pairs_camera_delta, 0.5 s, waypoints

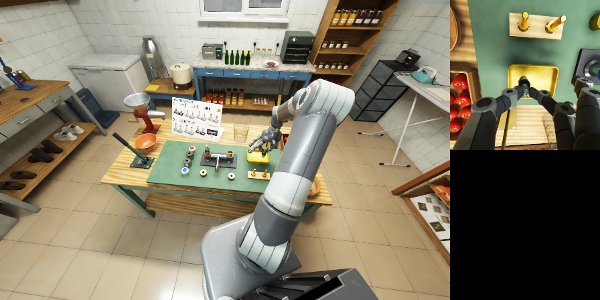R 262 -3 975, -8 65 76, -99 -13 1, 6, tips 0 -14 176, 30 99 175, 0 15 177, -30 95 177. Base. Head -19 49. Camera 896, 0 -66 -75

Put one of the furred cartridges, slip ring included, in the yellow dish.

position x=+0 y=+6 z=+10 rotation rx=+0.0 ry=+0.0 rz=-0.1 grip=-6 thumb thumb_x=+0 thumb_y=+13 thumb_z=-5 index index_x=+0 index_y=+0 index_z=+0 middle middle_x=+0 middle_y=-20 middle_z=-9 ring ring_x=+0 ring_y=+0 ring_z=+0 | base forward=+0 left=+0 turn_left=+0.0 | head pan=+0.1 tilt=+0.1
